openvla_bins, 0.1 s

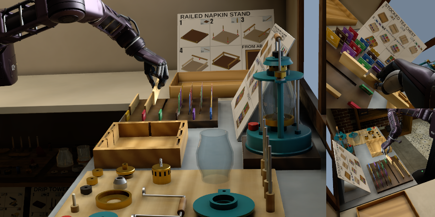R -18 -70 1611, 7 97 23, 99 -5 -11, 2, tips 13 31 105, 21 45 106, 5 46 105, -8 34 48, -18 34 43. Base. Camera 1263, -6 -97 -24

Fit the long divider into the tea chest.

126 133 110 128 128 128 0 128 128 128 128 128 128 128 128 128 128 128 128 128 128 128 128 128 128
